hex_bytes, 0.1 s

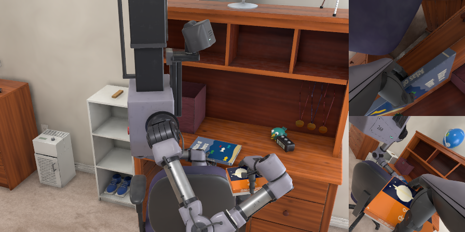R 274 858 1189, -4 96 29, -14 -30 94, 96, tips 16 -15 122, 26 109 123, 5 106 125, -16 106 122, -38 96 106. L 189 1176 1841, 39 -22 90, -8 -98 -21, 26, tips 15 -26 124, 22 -67 126, 5 -68 126, -13 -68 122, -33 -69 109. Base. Camera 1930, 0 44 90, 100 1 0

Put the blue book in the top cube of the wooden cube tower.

800800800800800800088800800800800800800800800800800800800800800800800800800800800800CF78017DE7FF7FD81A802800823801802813800804813800800800800
